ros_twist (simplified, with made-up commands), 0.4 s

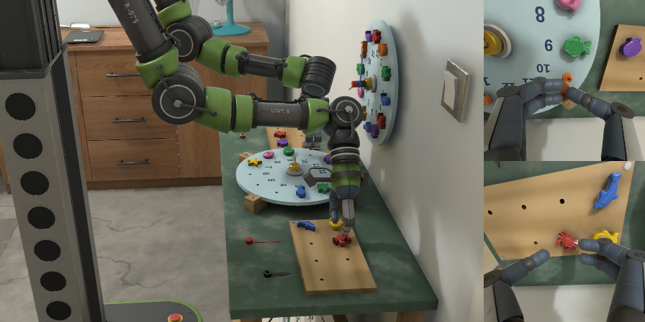R 554 -289 48, 0 -7 -100, 5 100 -7, 40, tips 0 -29 130, 12 28 131, -12 28 131. L 552 96 71, 1 7 -100, 5 100 8, 3, tips 0 11 130, 12 -10 131, -12 -9 131. Base. Camera 277 -1315 728, 6 89 -44, 100 -7 -1

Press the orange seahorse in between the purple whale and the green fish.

right_twist: {linear: {x: 0.000, y: 0.000, z: 0.000}, angular: {x: 0.00, y: 0.00, z: 0.00}}
right_gripper: {position: 0.040}
right_thumb: {thumb_x: 0.000, thumb_y: 0.000, thumb_z: 0.000}
right_index: {index_x: 0.000, index_y: 0.000, index_z: 0.000}
right_middle: {middle_x: 0.000, middle_y: 0.000, middle_z: 0.000}
left_twist: {linear: {x: 0.000, y: 0.000, z: -0.002}, angular: {x: -0.02, y: 0.00, z: 0.00}}
left_gripper: {position: 0.000}
left_thumb: {thumb_x: 0.000, thumb_y: 0.000, thumb_z: 0.000}
left_index: {index_x: 0.000, index_y: 0.000, index_z: 0.000}
left_middle: {middle_x: 0.000, middle_y: 0.000, middle_z: 0.000}
cmd_vel: {linear: {x: 0.000, y: 0.000}, angular: {z: 0.000}}
